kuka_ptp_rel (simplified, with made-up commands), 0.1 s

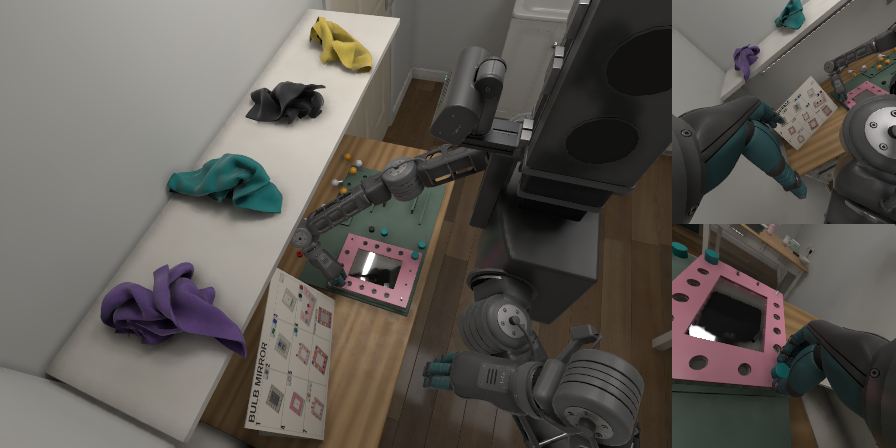R joints 64 -12 -88 26 105 -89 -123, 484 68 55, -1 1 -100, -92 38 1, 27, tips 15 26 124, 23 67 125, 6 68 126, -10 40 66. L joints 112 133 -24 138 142 -114 23, 72 375 574, 0 0 -100, -100 0 0, 96, tips 15 12 123, 21 -106 124, 4 -106 125, -13 -107 122. Torso joints 661. Base. Camera 159 537 1250, 28 -47 -84, -93 -36 -11

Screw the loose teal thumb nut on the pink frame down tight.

R: PTP_REL {A1 -0.01, A2 -0.08, A3 -0.01, A4 -0.09, A5 0.02, A6 0.01, A7 -0.03}
R: GRIP(26.0)
